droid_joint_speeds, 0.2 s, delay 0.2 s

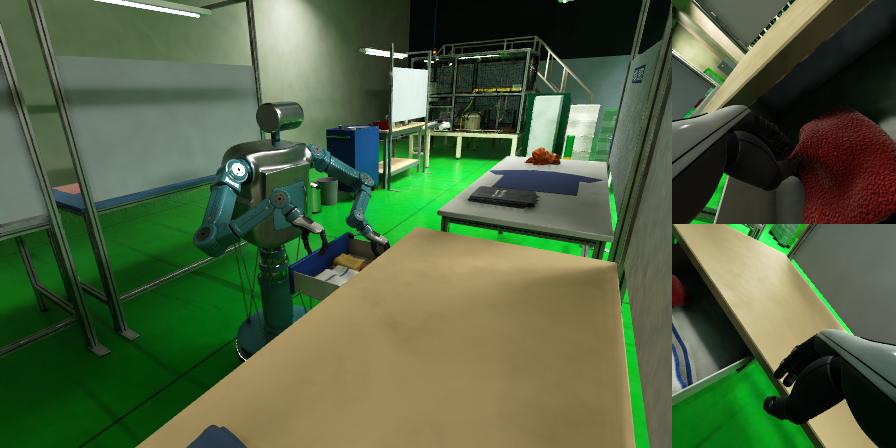R joints 37 47 -24 129 46 -86 26, 474 -219 909, 3 1 -100, 93 37 3, 25, tips 15 27 124, 21 67 125, 4 67 125. L joints 55 46 -88 109 2 -75 100, 490 226 706, 13 4 -99, -95 -29 -14, 1, tips 18 -42 122, 24 -60 125, 3 -57 125. Torso joints 251. Base. Camera 1255 -1108 1435, -57 75 -34, 80 60 -3

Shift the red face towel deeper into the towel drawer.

[0.00, 0.00, 0.00, 0.00, 0.00, 0.00, 0.00, 0.74, 0.000, 0.000, 0.000, 0.000, 0.000, 0.000, 0.000, 0.000, 0.000, -0.01, 0.00, -0.02, 0.00, -0.11, 0.05, 0.00, 1.00, 0.000, 0.000, 0.000, 0.000, 0.000, 0.000, 0.000, 0.000, 0.000, 0.000, 0.000, 0.000, 0.00]
